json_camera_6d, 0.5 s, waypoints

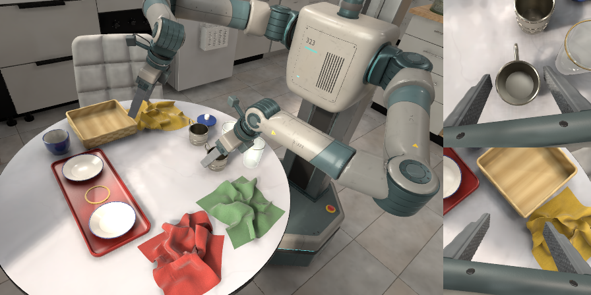R -258 -133 952, -47 62 63, 19 -62 76, 90. L -18 26 953, -47 41 78, 66 -43 62, 88. Camera 1409, 11 -76 -64
{"right": {"position": [-0.258, -0.133, 0.952], "rotation": [-0.862, -0.478, -0.170, 0.195, -0.621, 0.759], "gripper": 0.090}, "left": {"position": [-0.018, 0.026, 0.953], "rotation": [-0.593, -0.803, 0.066, 0.656, -0.434, 0.617], "gripper": 0.088}}

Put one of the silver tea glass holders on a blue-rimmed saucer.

{"right": {"position": [-0.258, -0.133, 0.952], "rotation": [-0.862, -0.477, -0.170, 0.194, -0.621, 0.759], "gripper": 0.087}, "left": {"position": [-0.019, 0.027, 0.954], "rotation": [-0.593, -0.803, 0.066, 0.656, -0.434, 0.617], "gripper": 0.084}}
